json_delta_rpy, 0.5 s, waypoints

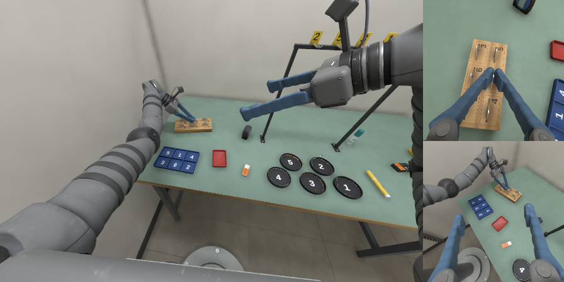R 421 -87 399, 49 65 -58, 83 -55 8, 124. L 738 173 75, 11 -66 -74, -99 -16 -1, 1. Camera 100 7 577, 69 6 -72, 8 -100 0

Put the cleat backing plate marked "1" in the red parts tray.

{"right": {"position": {"x": -0.1, "y": 0.0, "z": 0.1}}, "left": {"position": {"x": -22.5, "y": -18.0, "z": 56.5}, "rotation": {"roll": 1.5, "pitch": -2.6, "yaw": 3.3}}}
